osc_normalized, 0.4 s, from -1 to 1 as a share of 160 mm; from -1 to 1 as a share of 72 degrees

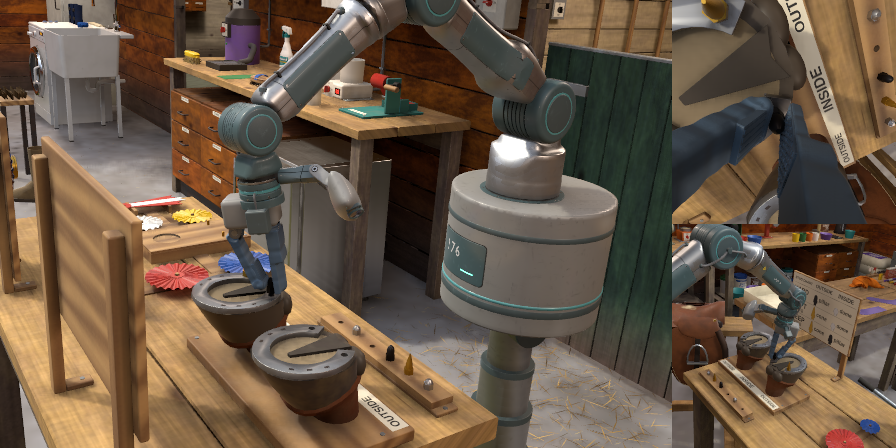R 639 183 140, -16 9 -98, -83 52 18, 12. Base. Camera 1004 1180 622, -40 -85 -34, -91 40 5

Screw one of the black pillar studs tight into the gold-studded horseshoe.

[0.027, 0.015, -0.002, 0.004, -0.008, -0.692, 1.00, 0.000, 0.000, 0.000]
